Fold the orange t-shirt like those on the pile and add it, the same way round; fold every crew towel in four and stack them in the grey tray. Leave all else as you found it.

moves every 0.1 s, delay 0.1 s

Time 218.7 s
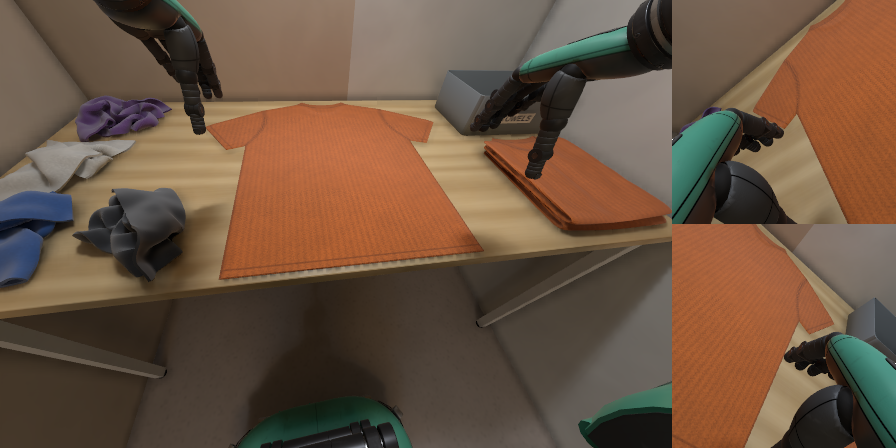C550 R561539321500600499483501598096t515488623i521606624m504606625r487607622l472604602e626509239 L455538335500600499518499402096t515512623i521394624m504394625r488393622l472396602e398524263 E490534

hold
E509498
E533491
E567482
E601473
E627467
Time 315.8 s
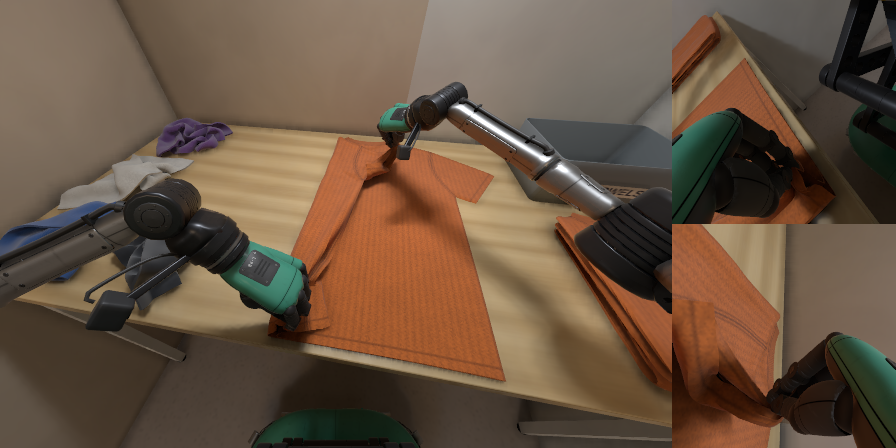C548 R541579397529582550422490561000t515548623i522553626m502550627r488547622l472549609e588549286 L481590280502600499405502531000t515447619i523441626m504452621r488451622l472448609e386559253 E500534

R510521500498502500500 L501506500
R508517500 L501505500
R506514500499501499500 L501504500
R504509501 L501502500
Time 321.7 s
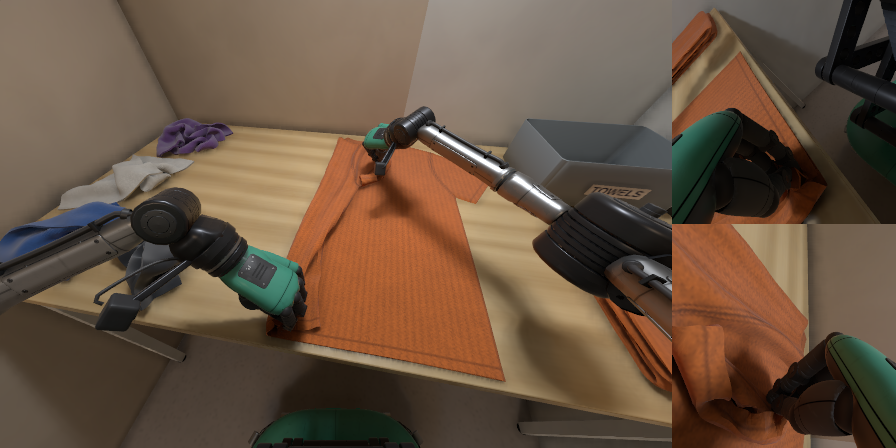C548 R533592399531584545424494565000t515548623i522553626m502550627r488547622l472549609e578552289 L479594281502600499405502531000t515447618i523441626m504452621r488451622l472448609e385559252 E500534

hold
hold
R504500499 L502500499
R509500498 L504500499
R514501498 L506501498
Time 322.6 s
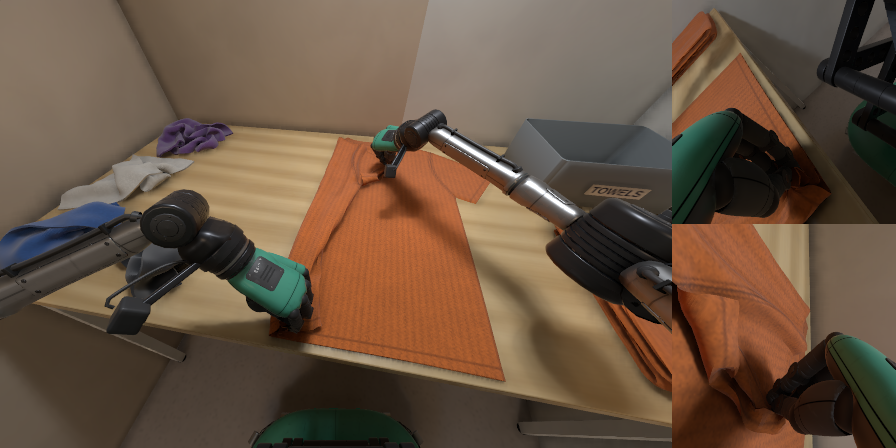C548 R539593398531584545424494565000t515548623i522553626m502550627r488547622l472549609e583553287 L481594281502600499405502531000t515447618i523441626m504452621r488451622l472448609e386561253 E500534

R502498500
hold
L500500500
hold
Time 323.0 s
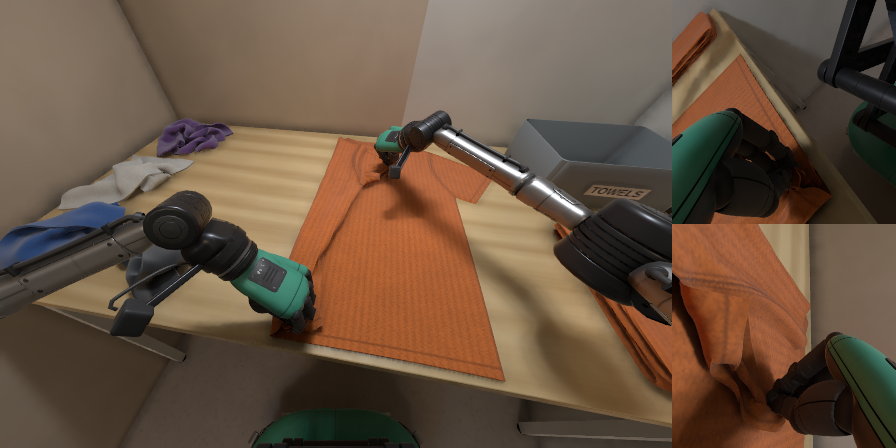C548 R541594398531584545424494565000t515548623i522553626m502550627r488547622l472549609e584553287 L482595280502600499405502531000t515447618i523441626m504452621r488451622l472448609e387560254 E500534

Ri496475487 Lt505476484
Rt504527484i497484493m502492494r499505501l499504501 Lt504485491i497521491m500499500r499495500l499496501
R500500500t501500497i499502498m501511499r499518502l498515502 Lt501510502i498502497m500486503r499485501l498486502
R501501500500499500500t500474502i501517500m501520500r500526500l498524501 Lt500533506i499486499m499474504r500473501l499478501
R501501500500497500500t500472502i501518500m501521500r500520500l500520499 L500500499t501538506i500483499r501481500l501478499
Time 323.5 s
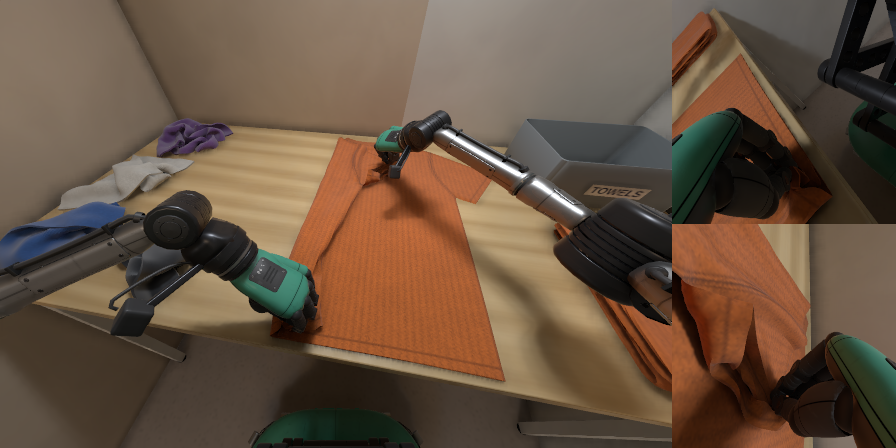C548 R541594398531584545424494565000t516548622i520557626m503555626r486558623l470559611e584553287 L482594280502600499405502531000t515448618i521439626m504448621r487441623l471440611e387560254 E500534

R502500501500496500500t499468502i500518500m502517499r501509498l502514498 L501500499t500536504i500483500m500478502r501491499l502486498
R503500501500496500500t499485500m501510499r501506499l502508498 L502501498t500513501i500493500m501491500r500496499
R505501501500496500500t500495500m500505500 L504501498t500501500i500499500m501497500
R506501501500496500500r500504500 L505500498m500502500
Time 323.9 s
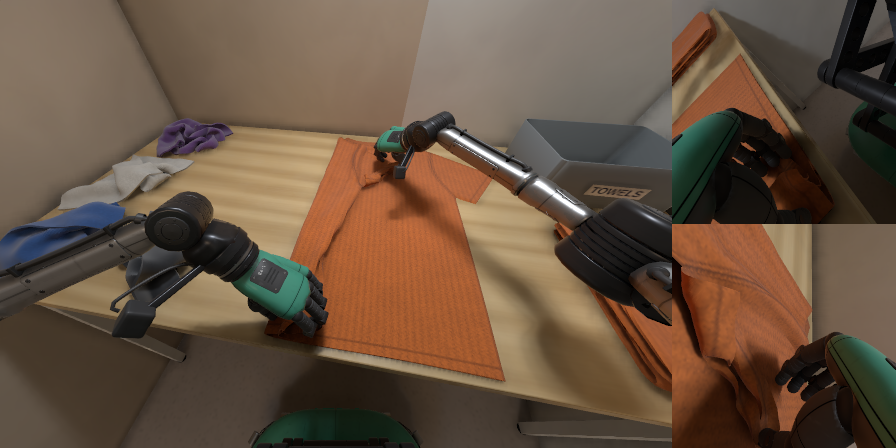C548 R542594398529584547421494561045t515516624i521576626m504576625r488574622l472578609e584553287 L483595280502600499405502531049t515486624i521422625m504422625r488425622l472422609e387561254 E500534

R507500501500495500500 L505500498i500501500
R507500500500495500500 L506500498r500499500
R508501500500495500500 L506500498
R508501500500495500500 L507499498
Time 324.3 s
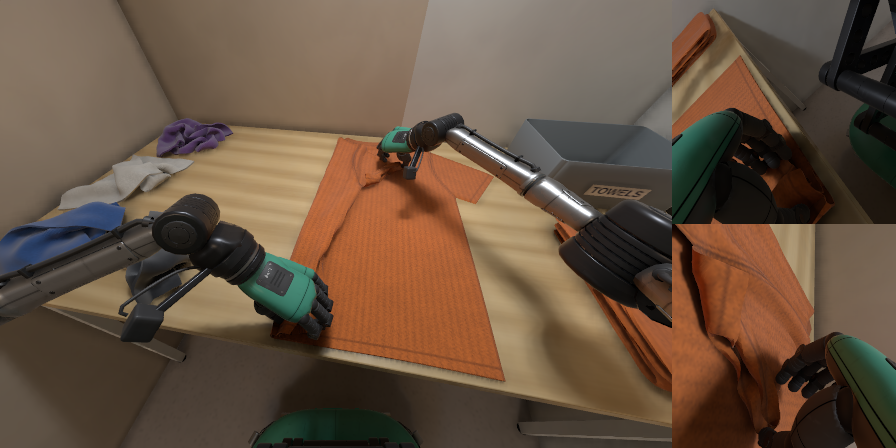C548 R545594398526584549417494555044t515517625i521576626m504577626r488577622l472579609e585553286 L485595279502600499405502531044t515483624i521423625m504424625r487423622l472421609e388562255 E500534

R509500501500495500500 L508500498
R510499500500496500500 L509500498
R513500500500496500500 L510500497
R515500499500496500500 L513499497
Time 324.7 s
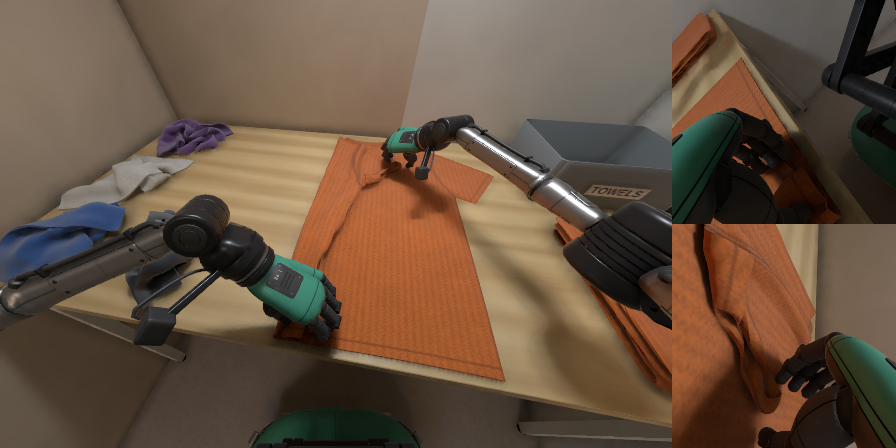C548 R548594399523583550413494549044t515517625i521576626m504577626r488577622l472579609e587553286 L488595279501600499405502531044t515483624i521423625m504424625r487423622l472421609e390563257 E500534

R517500499500497500500 L515499497
R517500500500497500500 L515499497
R516500500500497500500 L514500497
R513499499 L512500498
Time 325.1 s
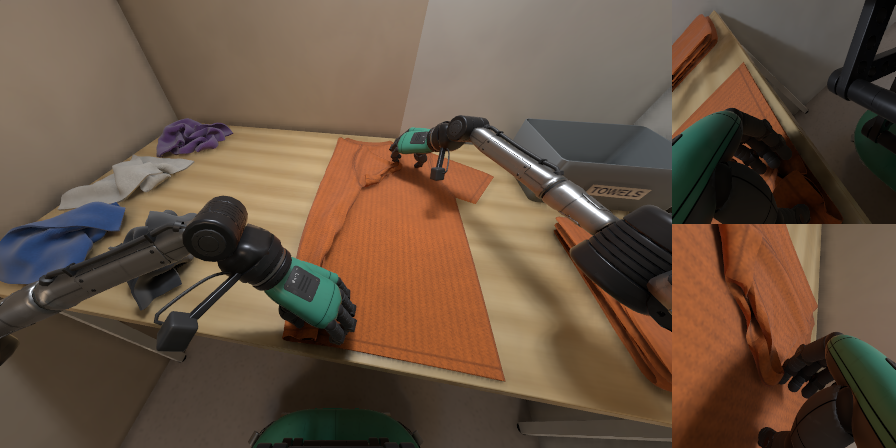C548 R554595399521583551411494546044t515517625i521576626m504577626r488577622l472579609e589553285 L493595277501600499405501531044t515483624i521423625m504424625r487423622l472421609e394566261 E500534

R510499499500499500500 L509500498
R506500499500499500500 L505500499
R503500500 L503499499
Lt499499500
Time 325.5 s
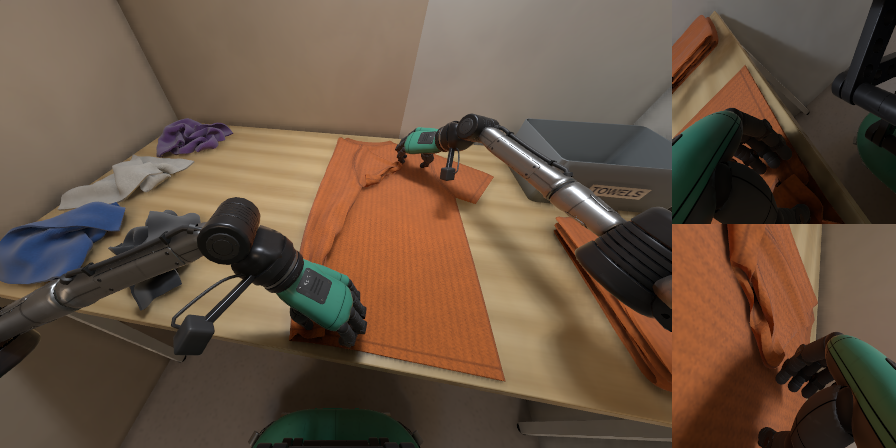C548 R558595399519583552410494543044t515517625i521576626m504577626r488577622l472579609e590553284 L497595277501600499405502531044t515483624i521423625m504424625r487423622l472421609e397567264 E500534

hold
Lt500499500
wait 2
R500497499 L501498500
R501495499500499500500 L503496499
R504490497 L507490499
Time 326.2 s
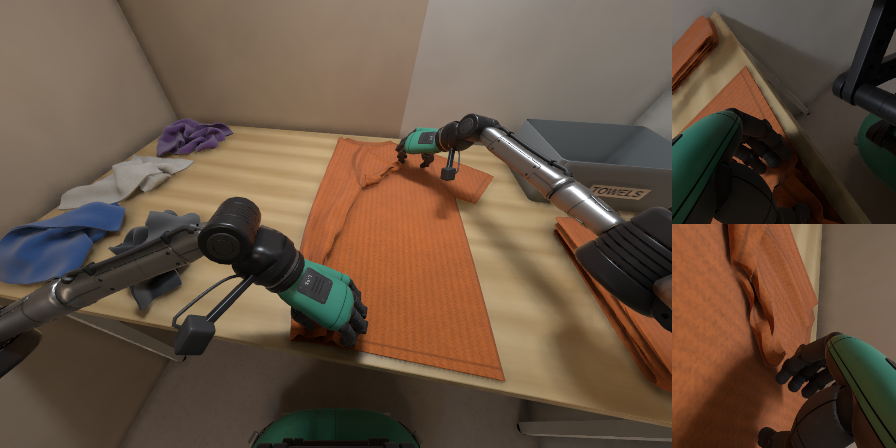C548 R559594399519583552410494543044t515517625i521576626m504577626r488577622l472579609e590553284 L498595277501600499405502531044t515483624i521423625m504424625r487423622l472421609e398567264 E500534

R506486496501499499500 L511485499
R509481494502498499500 L512479500
R512480493502498499500 L512477501
R515483492e516493492 L507477503500498499500
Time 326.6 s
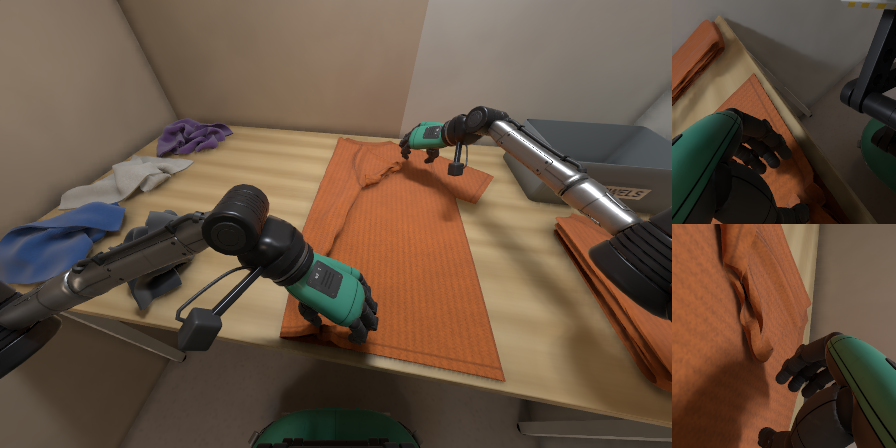C548 R561589397519583553409494541044t515517625i521576626m504577626r488577622l472579609e593552283 L501589277501600499405502531044t515483624i521423625m504424625r487423622l472421609e402567268 E500534

R516489491501499500500 L502479505500496499500
R518493490 L496480507500495500500
R520495490 L492481509500495501500
R522495490 L488482511500494501500
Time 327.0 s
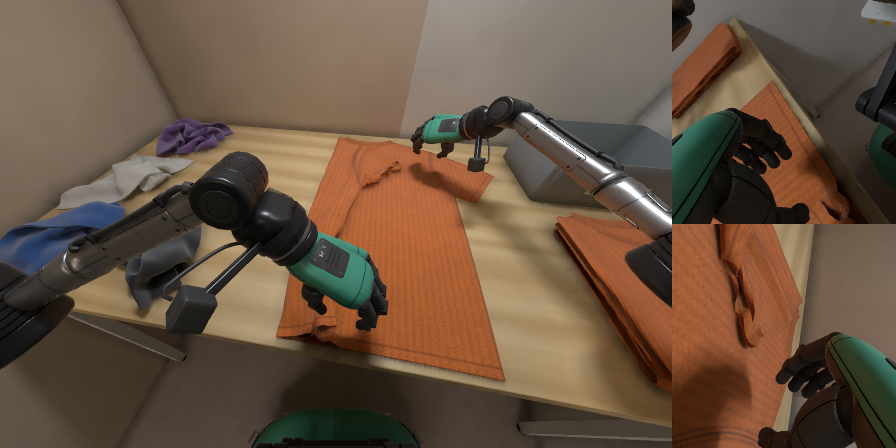C548 R567584394518581555408494540044t515517625i521576626m504577626r488577622l472579609e600550279 L502580279502600499404502527044t515482624i521423625m504424625r487423622l472421609e404564272 E500534

R524496490 L485483513500494500500
R525497489 L480484516500495500500
R526497488 L476485518500495500500
R528497488 L471487521500494501500
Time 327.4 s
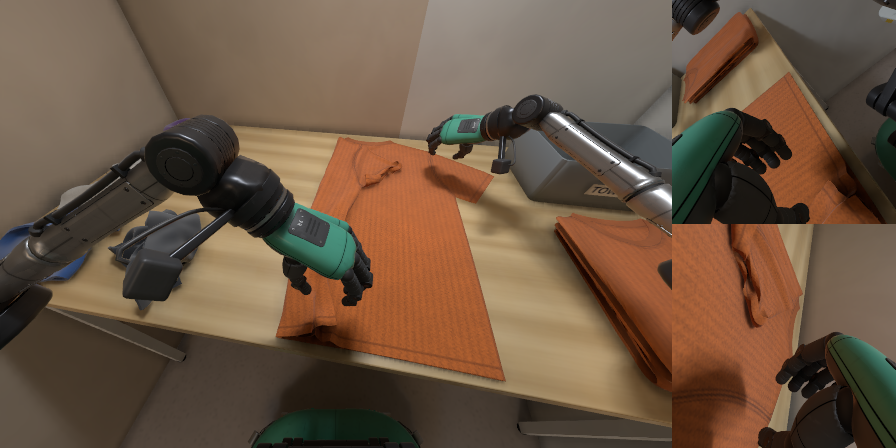C548 R577582389518581555408494540044t515517625i521576626m504577626r488577622l472579609e605550274 L496573284501600500402501519044t515482624i521423625m504424625r487423622l472421609e400560271 E500534

R530497488 L467489522500494501500
R530498488 L463491524500495501500
R530498488 L460493524500495501500
R527499489e511495489 L462495522500496500500e481488482
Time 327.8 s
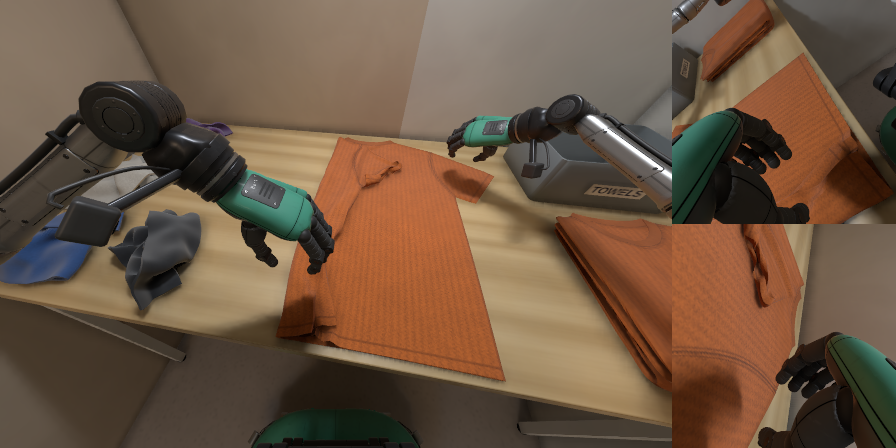C548 R589581385518581555408494540044t515517625i521576626m504577626r488577622l472579609e611550269 L483569293501600500401501511044t515482624i521423625m504424625r487423622l472421609e392556265 E500534

R523499491 L466497518500497500500
R516499494 L475498513500498501500
R510500496 L484499509500498501500
R505500498 L492500505
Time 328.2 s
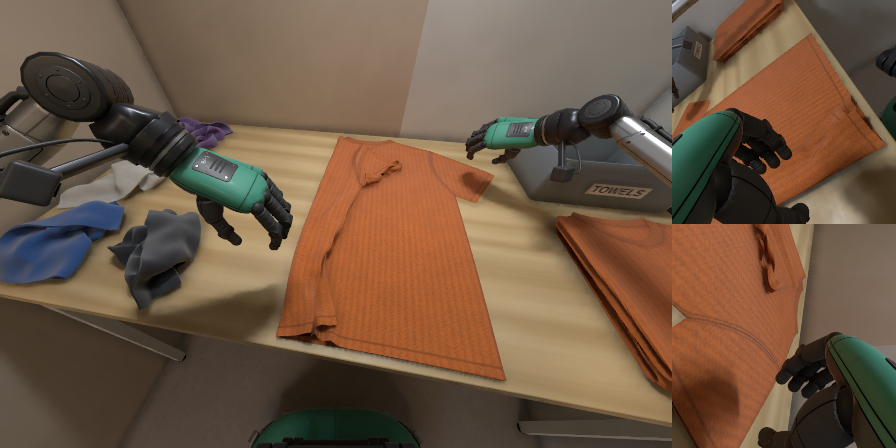C548 R598581381518582555408494540044t515517625i521576626m504577626r488577622l472579609e614548265 L471567300501600500400501506044t515482624i521423625m504424625r487423622l472421609e386552258 E500534

R502500499
hold
hold
L506500496501500500500t500498500i500501500m500502500r500502500l500502500
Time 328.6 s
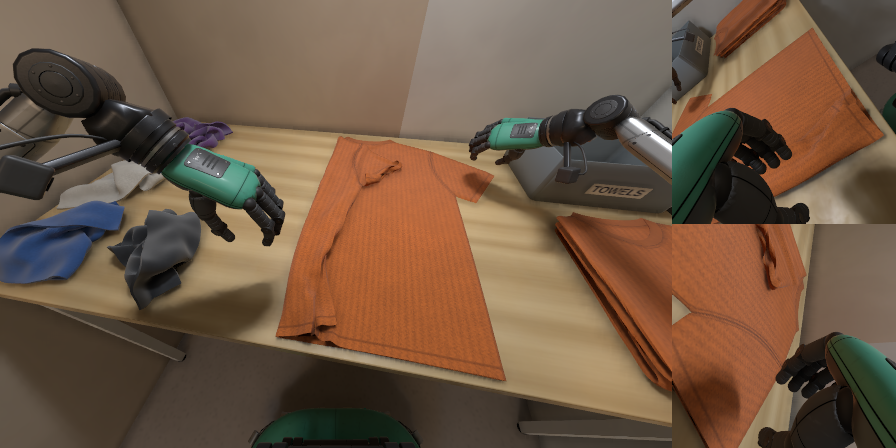C548 R600581380518582555408494540044t515517625i521576626m504577626r488577622l472579609e615548264 L468567302500600500400500505044t515482624i521423625m504424625r487423622l472421609e385552257 E500534

L514501491502500500500t500495500i500505500m500505500r500505500l500506500
L527503483504500499500m500505500r500505500
L536505477506500499500t500496500i500504500m500505500r500506500l500505500
L541509474507500498500t500496500i500504500m500504500
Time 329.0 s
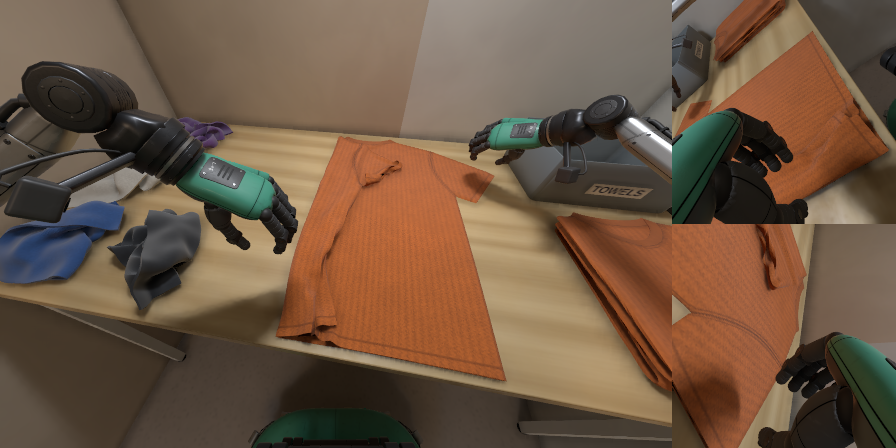C548 R599581380518582555408494540044t515517625i521576626m504577626r488577622l472579609e615548264 L475568297501600504400501505035t515478624i521428625m504429625r487428622l472427609e386553258 E500534

L540513475508500498500t501491498i500505499m500503499
L536518477508500498500t500499500i500501500m500501500
L531521480508501498500t500495499i500503500m500502500
L526524483508501498500t501486497i500507499m500505499
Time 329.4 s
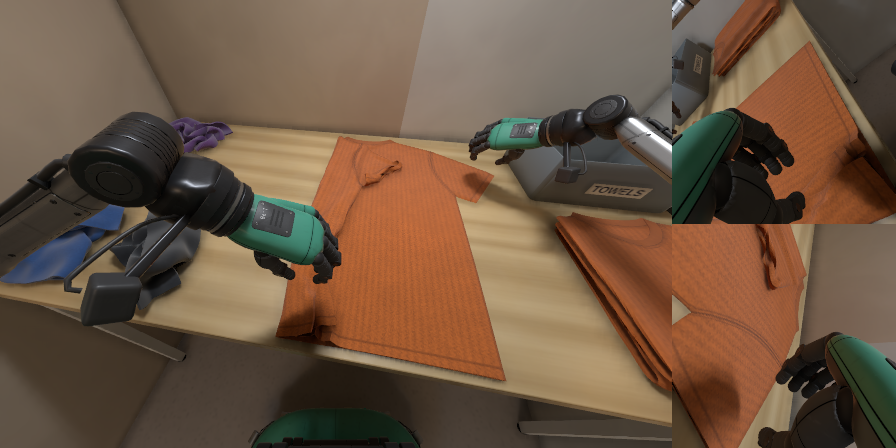C548 R599581380518582555408494540044t515517625i521576626m504577626r488577622l472579609e614548264 L491574288503599515400502505026t516473624i521431625m504432625r487431622l472429609e391557263 E500534

L518520489507500498500t500499500i500501500m500501500
L509511495t499506501m500498500
Lt499510502i500496501
hold
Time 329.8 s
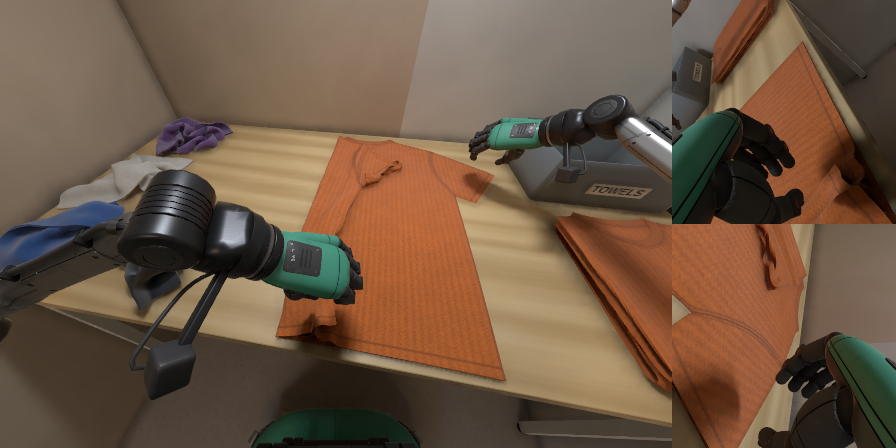C548 R599581380518582555408494540044t515517625i521576626m504577626r488577622l472579609e615548264 L497580285505597522400503506023t515472624i521433625m504433625r487431622l472429609e394562263 E500534

hold
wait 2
L501502499498501501500
L503504498497502501500
L506507497494504501500
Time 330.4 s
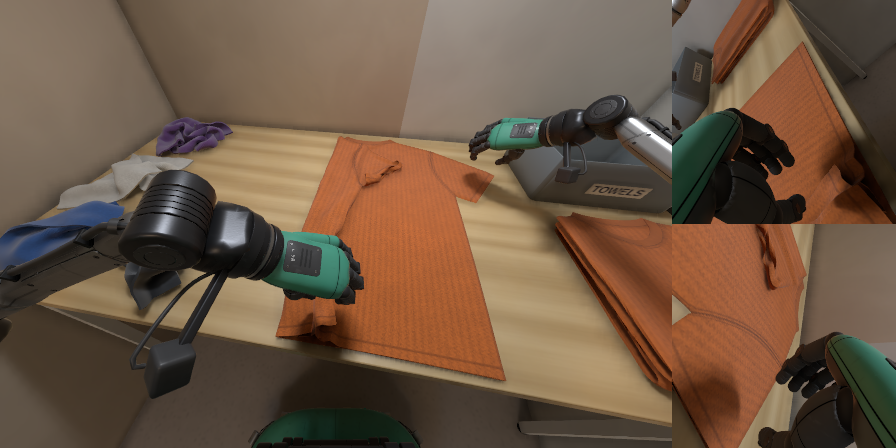C548 R599581380518582555408494540044t515517625i521576626m504577626r488577622l472579609e615548264 L497581285504598521400503506027t515474624i521432625m504432625r487431622l472429609e394562263 E500534

L507511496492505501500
L506515496491505502500
L505517497492504502500
L503520498
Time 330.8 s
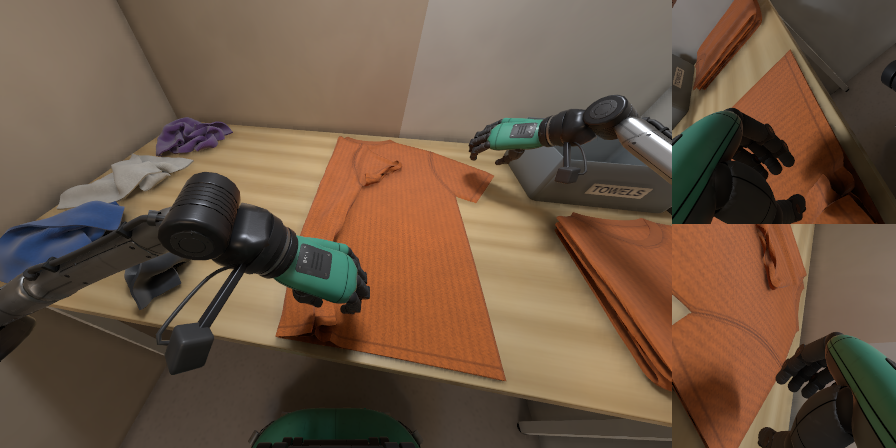C548 R599581380518582555408494540044t515517625i521576626m504577626r488577622l472579609e614548264 L500585283503599511401502512027t515474624i521432625m504432625r487431622l472429609e397565265 E500534

L502521498
L500518499500500500500
L500513499
hold
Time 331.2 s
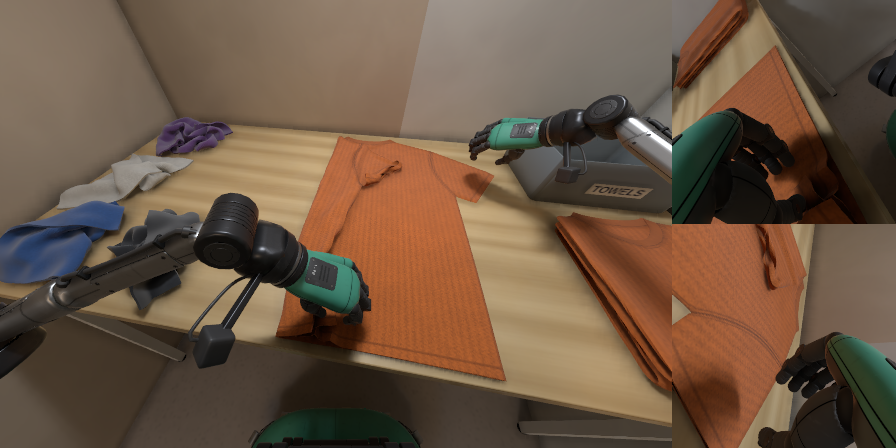C548 R599581380518582555408494540044t515517625i521576626m504577626r488577622l472579609e615548264 L501593282503600506401502514027t515474624i521432625m504432625r487431622l472429609e398568264 E500534

L500502500
hold
hold
Lt500497500i500503500m500502500r500503500l500503500
Lt500495500i500505500m500504500r500506500l500505500
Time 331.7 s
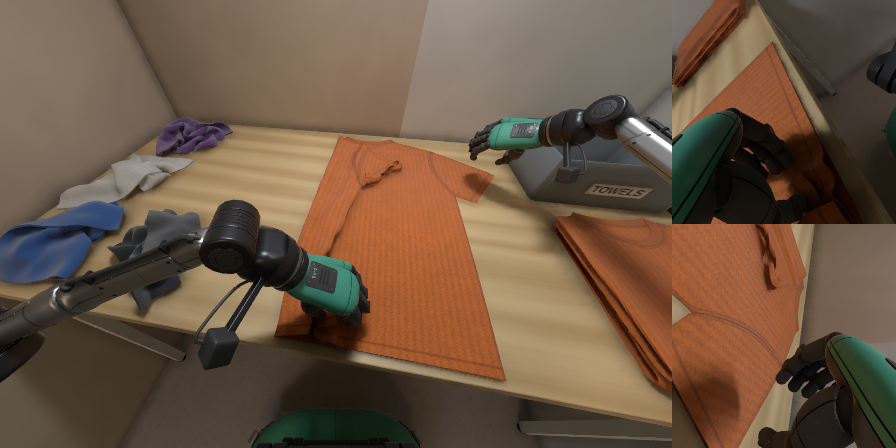C548 R599581380518582555408494540044t515517625i521576626m504577626r488577622l472579609e615548264 L501595282503600507401502514027t515474624i521432625m504432625r487431622l472429609e398568263 E500534

Li500505500m500504500l500505500
Lt500496500i500505500m500504500r500506500l500505500
Lt500497500i500505500m500504500r500506500l500505500
Lt500497500i500505500m500504500r500506500l500505500
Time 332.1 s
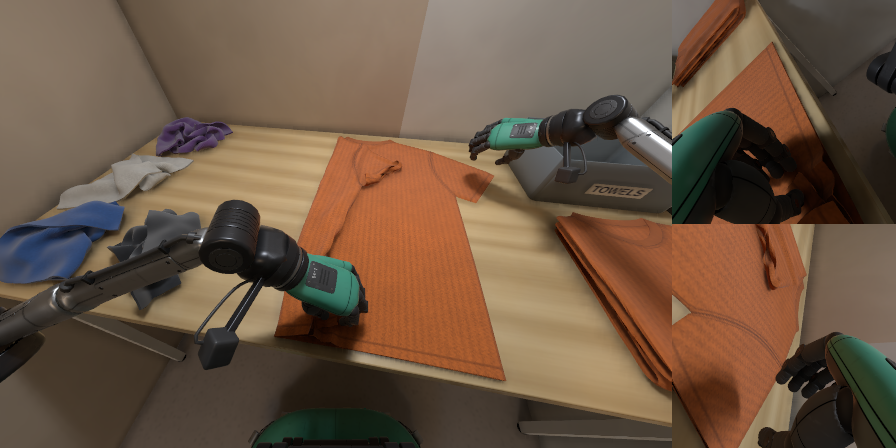C548 R599581380518582555408494540044t515517625i521576626m504577626r488577622l472579609e615548264 L501595282503600507401502514016t515469624i521438625m504437625r487438622l472435609e398568263 E500534

Lt500496500i500505500m500504500r500506500l500505500
Lt500496500i500505500m500504500r500506500l500505500
Lt500496500i500506500m500505500r500506500l500505500
Lt500496500i500506500m500505500r500506499l500505500
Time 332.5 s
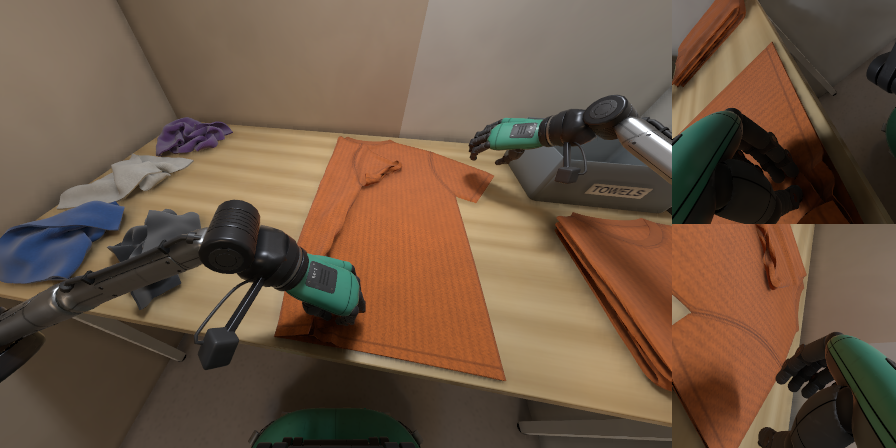C548 R599581380518582555408494540044t515517625i521576626m504577626r488577622l472579609e615548264 L501595282503600507401502514007t515465624i521444626m504442625r487446622l472441609e398568263 E500534

Lt500496500i500506499m500505500r500506499l500505500
Lt500496500i500506498m500505500l501505500
Lt500495500m500505500l501505500
Lt500495500m500505500l500504500
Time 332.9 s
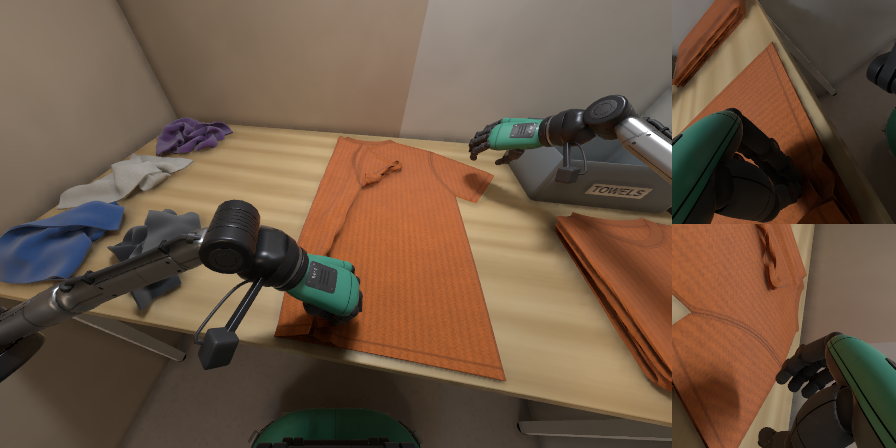C548 R599581380518582555408494540044t515517625i521576626m504577626r488577622l472579609e615548264 L501595282503600507401502514000t515462625i521451625m504448625r487452621l472448609e398568263 E500534

Lt500493499m500505500
Lt500493499
Li500501500m500501500
Lt502481492i499509496m501505497
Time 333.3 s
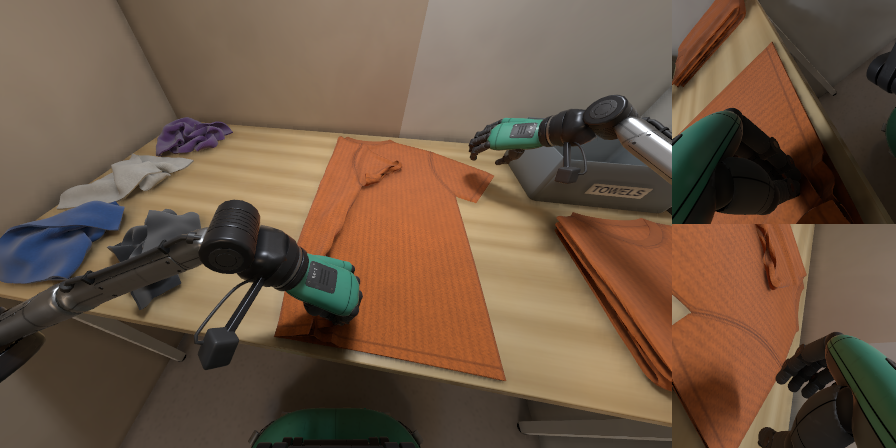C548 R599581380518582555408494540044t515517625i521576626m504577626r488577622l472579609e615548264 L501595282503600507401502514000t515459625i521449625m504452626r487453621l472451609e398568263 E500534

Lt504466482i498519491m501509494
Lt506457472i497525487m501513492
Lt507460474m502512493
L499500500t507463476
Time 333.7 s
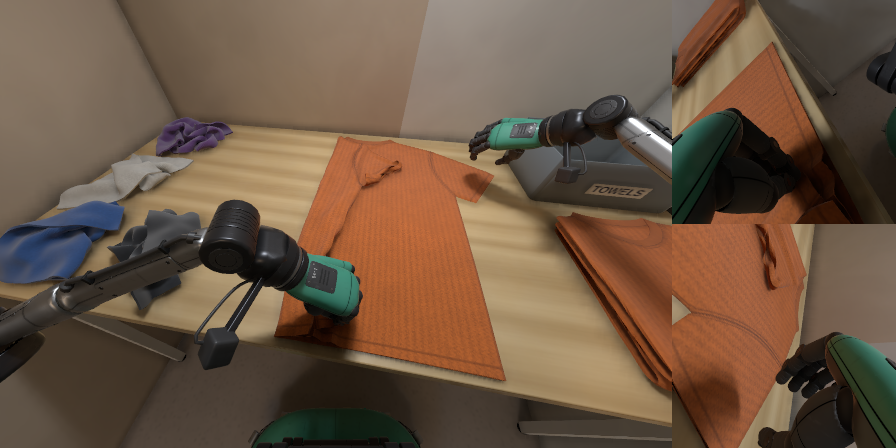C548 R599581380518582555408494540044t515517625i521576626m504577626r488577622l472579609e615548264 L501595282503600507401502514000t514452623i521448626m503453625r487453621l472451609e398568263 E500534

Lt507464476
L499500500
L499500500
L498500500
hold
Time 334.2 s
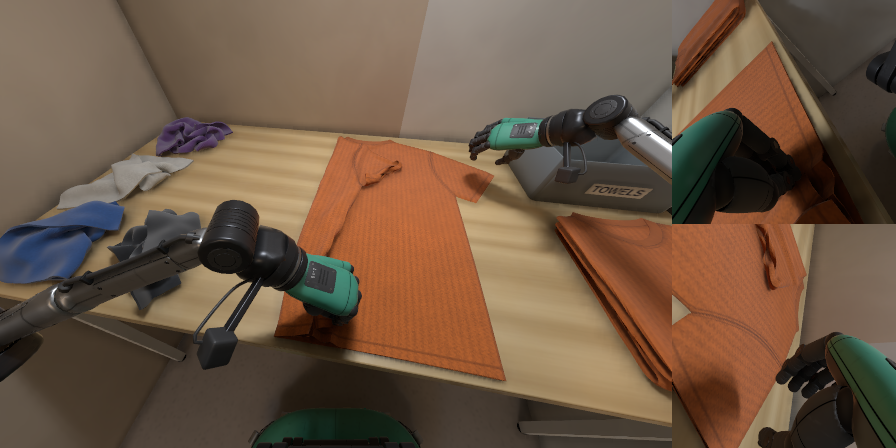C548 R599581380518582555408494540044t515517625i521576626m504577626r488577622l472579609e615548264 L500595282503600507401502514000t514451622i522448626m503453625r487453621l472451609e398568263 E500534

L498499500
hold
hold
L500500500
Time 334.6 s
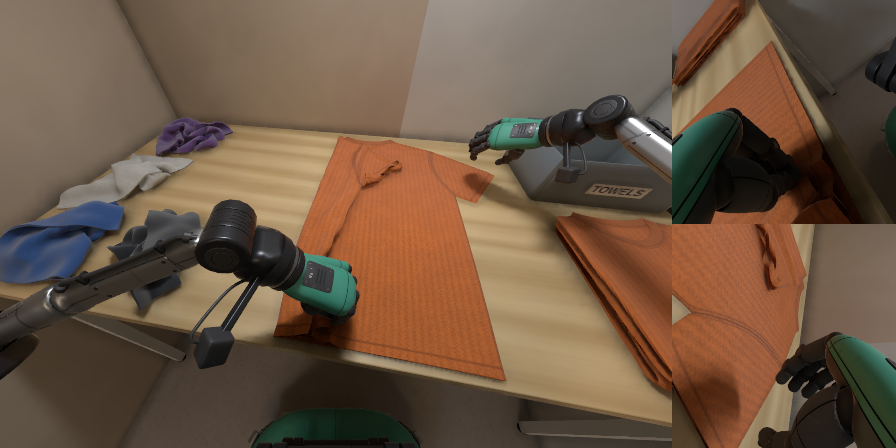C548 R599581380518582555408494540044t515517625i521576626m504577626r488577622l472579609e615548264 L499595282503600507401502514000t514451622i522448626m503453625r487453621l472451609e397568263 E500534

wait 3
L499497500499502500500
L498494499499503500500
L496490500498504501500
L495488499497505501500
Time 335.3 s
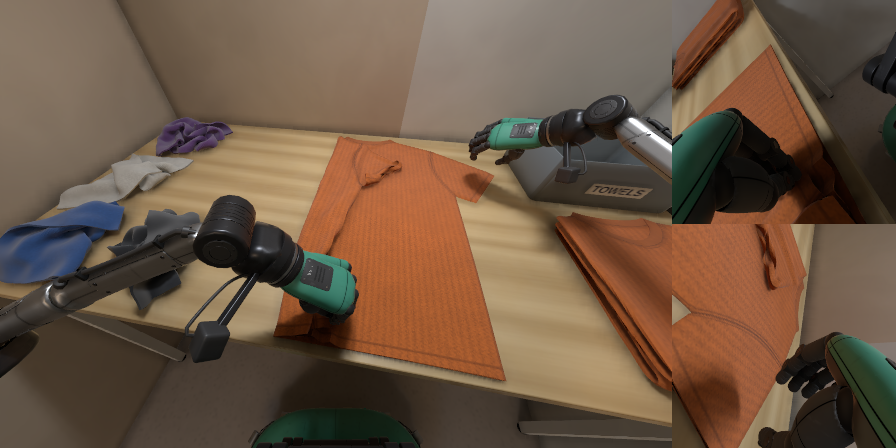C548 R599581380518582555408494540044t515517625i521576626m504577626r488577622l472579609e615548264 L499594282503600505401502517000t514451622i522448626m503453625r487453621l472451609e397568263 E500534

L495487500497507501500
L495488500497507501500
L496489500497505500500t501506502i499501499m501496500r500496500l500496500
L497492499498504500500t500507502i500501500m501496501
